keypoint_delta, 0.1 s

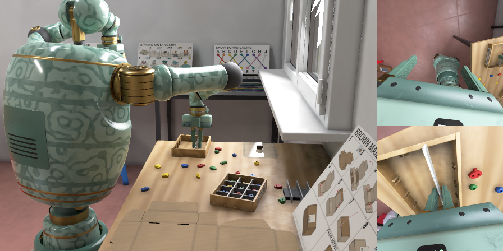R 27 549 1551, -2 99 -17, 99 0 -17, 12. L -330 290 1756, 0 100 0, 85 0 -53, 110. Base. Camera 574, 0 29 96, 100 1 0

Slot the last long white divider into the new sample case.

R501492501 L500500500 B500500500
